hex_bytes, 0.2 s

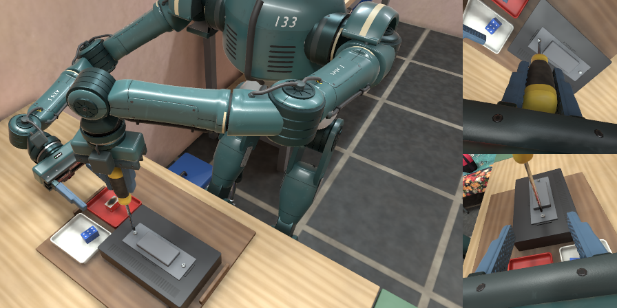R -289 638 500, 77 37 -52, -56 1 -83, 66. L -206 550 453, -1 100 0, 99 1 -16, 29. Base. Camera 773, 0 72 69, 100 0 0

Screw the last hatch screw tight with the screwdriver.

8008008008008008006707FB7EC8017FB7F52ECFF2800800800
